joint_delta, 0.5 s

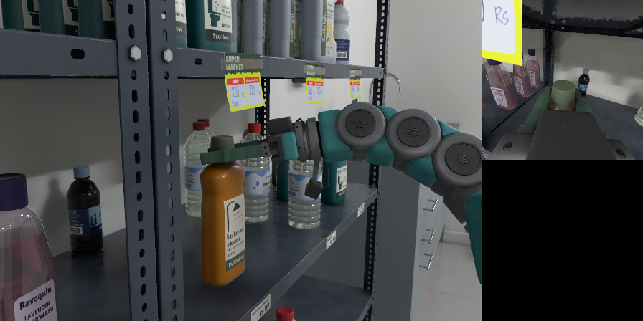R joints 10 -7 2 17 31 21 -26, 427 61 1104, 93 33 -17, 34 -94 1, 43. Torso joints 102. Camera 43 653 1224, 48 -86 -18, -87 -49 0

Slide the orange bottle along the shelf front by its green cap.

R485497480503517494521490
